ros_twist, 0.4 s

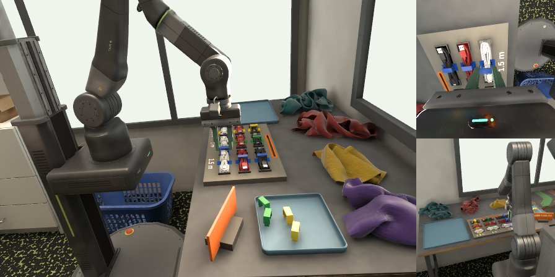R 476 -124 78, 0 -1 -100, -100 2 0, 28. Base. Camera 510 -841 433, -10 90 -41, 99 6 -11

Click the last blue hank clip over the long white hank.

twist: {linear: {x: -0.009, y: 0.013, z: -0.004}, angular: {x: 0.01, y: 0.01, z: 0.06}}
gripper: {position: 0.000}
cmd_vel: {linear: {x: 0.000, y: 0.000}, angular: {z: 0.000}}
